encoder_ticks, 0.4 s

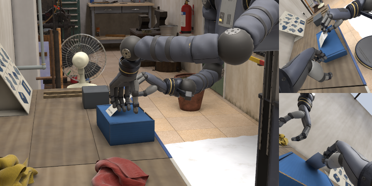R joints -6 13 -48 106 84 47 -89, 470 -24 966, 88 0 -47, 47 8 88, 0, tips 15 41 124, 20 52 125, 4 52 125, -13 47 121, -28 50 109. L joints 64 45 -76 94 91 -64 -34, 505 148 962, -10 12 -99, -20 97 14, 51, tips 15 -14 124, 21 -80 125, 4 -80 126, -13 -80 122, -27 -82 109. Torso joints 798. Base. Camera 817 1547 1372, -23 -94 -24, -97 24 0
1976,2191,1499,3255,3002,2583,1034,0,15,41,124,20,52,125,4,52,125,-13,47,121,-28,50,109,2777,2558,1180,3116,3086,1325,1656,51,15,-14,124,21,-80,125,4,-80,126,-13,-80,122,-27,-82,109,798,0,0,2048

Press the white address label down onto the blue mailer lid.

1964,2204,1478,3217,2951,2614,1104,0,15,49,120,20,48,123,4,48,123,-13,47,121,-28,51,109,2792,2492,1152,3098,3056,1342,1711,51,15,-14,124,21,-80,125,4,-79,125,-12,-81,122,-27,-82,109,798,0,0,2048
